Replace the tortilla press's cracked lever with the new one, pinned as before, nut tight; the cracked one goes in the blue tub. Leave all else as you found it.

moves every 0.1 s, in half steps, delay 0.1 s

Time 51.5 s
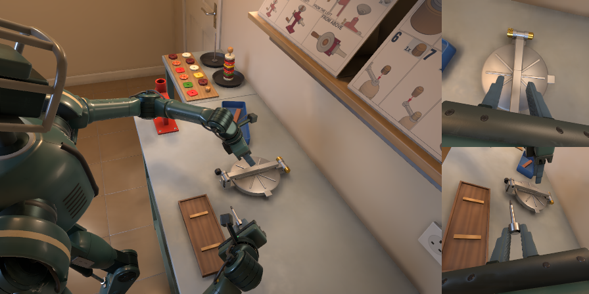C542 R522680372506552585575441530019e465689290 L533686444550586512522501403041e444655475

L477500506499536509500
L473502507499536509500
L471504508499536509500
L473506507499534509500
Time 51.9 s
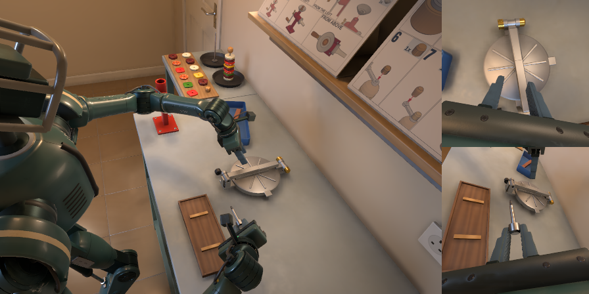C542 R522680372506552585575441530019e465689290 L528686445546589501499501400041e440655479

L473506507499534511500
L471504508501536510500
L471502508503536508500
L470504510503534508500
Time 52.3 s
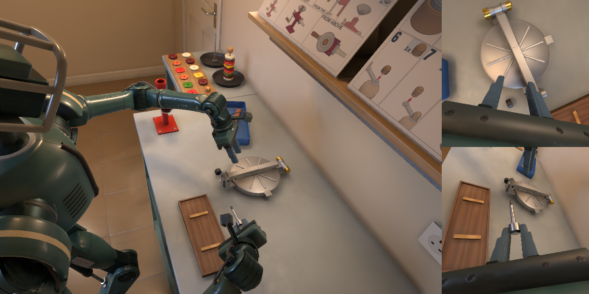C542 R522680372506552585575441530019e465689290 L521687447538592489470501405041e435654484

L472504510503534509500
L472504510505536509500
R499502504 L472504510505536509500
R501506527 L470504510504534507500
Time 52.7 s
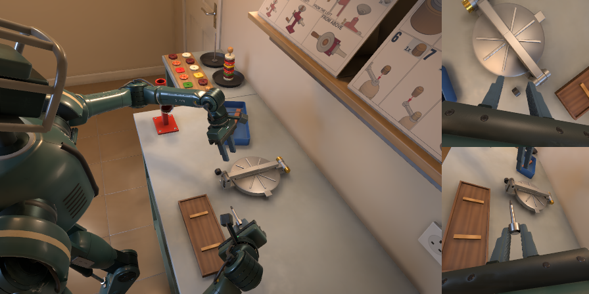C542 R522680372506552585575441530019e465689290 L516688449530594484450501414041e433653486

R502512554 L470504510504534507500
R502518580 L474508509505534509500
R502524597 L476510510505534509500
R502524605e513506574 L480516509506536506500
